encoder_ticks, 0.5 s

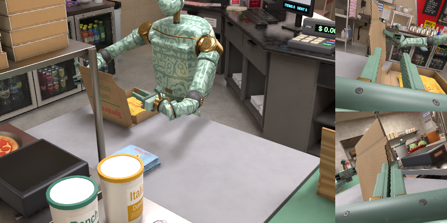R joints 58 45 -61 87 15 31 44, 633 -139 1056, 57 77 30, 82 -54 -17, 2. L joints 53 14 17 64 149 -131 -20, 583 223 1067, 7 -99 14, -100 -7 1, 33. Torso joints 292. Base. Camera 1730 1556 1810, -64 -64 -43, -70 71 -1
2711,2561,1354,3042,2223,2405,2544,2,2651,2205,2236,2773,3745,560,1821,33,292,0,0,2048

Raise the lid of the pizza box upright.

2638,2569,1400,3061,2144,2557,2403,1,2651,2205,2236,2773,3745,560,1821,33,292,0,0,2048
